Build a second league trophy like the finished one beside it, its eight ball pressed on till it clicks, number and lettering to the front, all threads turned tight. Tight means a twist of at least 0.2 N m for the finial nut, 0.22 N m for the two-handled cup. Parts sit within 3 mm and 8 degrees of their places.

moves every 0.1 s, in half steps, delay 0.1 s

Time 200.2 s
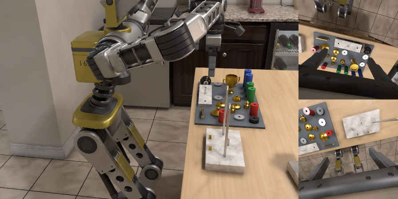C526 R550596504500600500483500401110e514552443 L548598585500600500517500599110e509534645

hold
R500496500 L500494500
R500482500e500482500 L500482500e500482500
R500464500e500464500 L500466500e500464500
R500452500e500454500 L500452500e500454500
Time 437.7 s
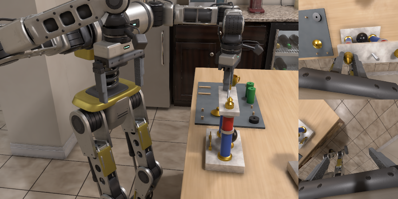C526 R481576418500600500436500423110e413545421 L563609494500600501438501422024e576562564

L500500500500608500500
L500500500499608501500
L501500501499608501500
L501500501500608500500
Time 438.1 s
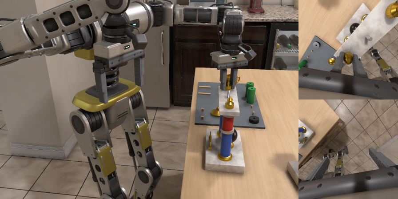C526 R481576418500600500436500423110e413545421 L563609494500600501401500490024e576562564

L501500501500606500500
L501500501500606500500
L501500501500608500500
L501500501500608500500
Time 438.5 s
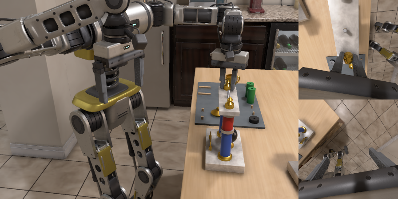C526 R481576418500600500436500423110e413545421 L563610494500600500423500563024e576562564

L501500501500608500500
L503500500500608500500e501490501
L503500500500606500500
L503500500500606500500
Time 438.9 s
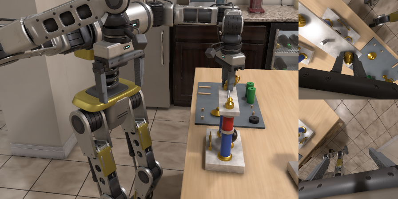C526 R481576418500600500436500423110e413546421 L563610494500600500492500600024e576561565

L503500500500608500500
L503500500500608500500
L501500499500606500500
L501500499500606500500
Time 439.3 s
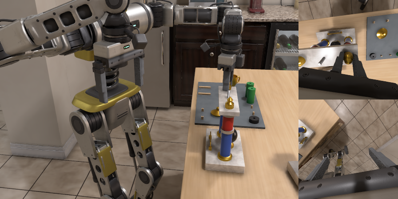C526 R481576418500600500436500423110e413546421 L563610494500600500565500576024e576562565

L501500499500608500500
L501500499501602501500
L501500499501564501500
hold
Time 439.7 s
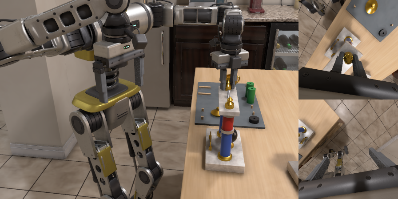C526 R481576418500600500436500423110e413546421 L563610494500600500599500513024e576562564

L501500499499504501500
hold
hold
L501500499500456500510
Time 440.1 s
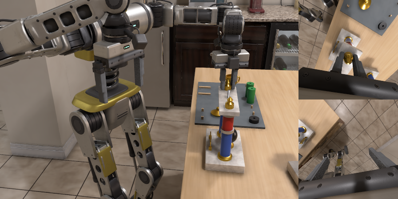C526 R481576418500600500436500423110e413546421 L563610494500600500600500508024e576562565

L501500499500412500500
L500500500500396500500
L500500500500396500500
L500500500500396500500e500494500
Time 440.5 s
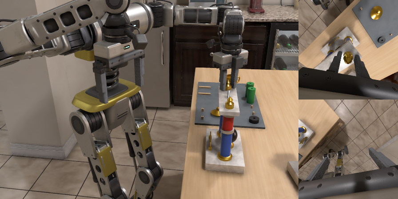C526 R481576418500600500436500423110e413546421 L563610494500600500578500562034e576562564

L500500500500396500500
L500500500500396500500
L500502500500396500500
L500500500500396500500
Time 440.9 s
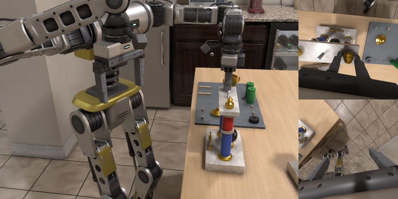C526 R481576418500600500436500423110e413546421 L563610494500600500513500599034e576562564

L500500500500396500500
L500500500500396500500
L500500500500396500500
L500500500500396500500
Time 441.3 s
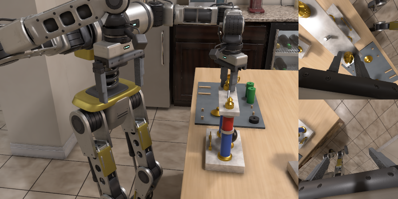C526 R481576418500600500436500423110e413546421 L563610494500600500440500580034e576562564

L500500500500396500500
L500500500501396499500e500494497
L500500500501402499500
L499498499500438500500
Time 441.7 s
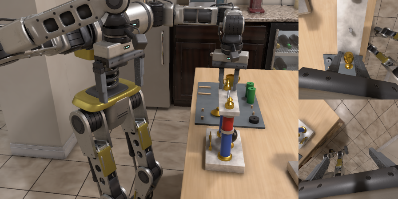C526 R481576418500600500436500423110e413546421 L563610494500600501401500516034e576562564

L500500500500476500500
L500500500500496500500
hold
L500500500500508500480
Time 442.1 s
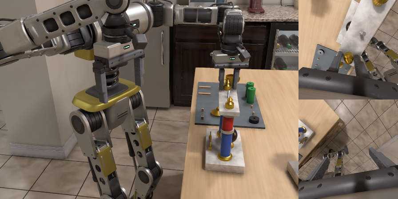C526 R481576418500600500436500423110e413546421 L563610494500600501400500497034e576562564

L500500500500542500500
L500500500500580500500
L501500501500598500500
L501500501500602500500
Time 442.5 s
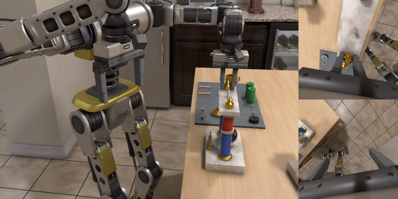C526 R481576418500600500436500423110e413546421 L563610494500600501407500536024e576562564

L501500501499602501500
L501500501499602501500
L503500500500602500500
L501500499500596500500
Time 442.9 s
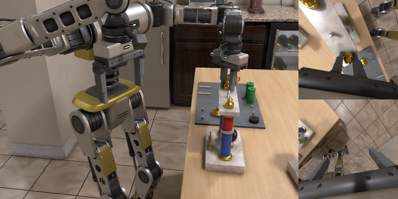C526 R481576418500600500436500423110e413546421 L563610494500600500456500590024e576562565

L499500499500560500500
L499500499500524500500
hold
hold
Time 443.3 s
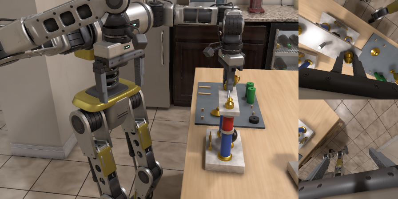C526 R481576418500600500436500423110e413546421 L563610494500600500489500599024e576562564

L500500500499528501500
L500500500499550501500
L500500500500540500500
hold
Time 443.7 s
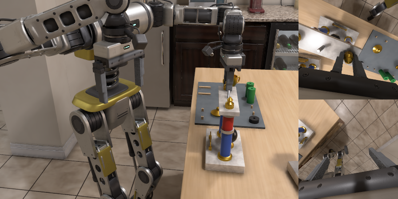C526 R481576418500600500436500423110e413546421 L563610494500600500509500600024e576562565

hold
L500500500500528500500
L500500500500548500500
L500500500500538500500
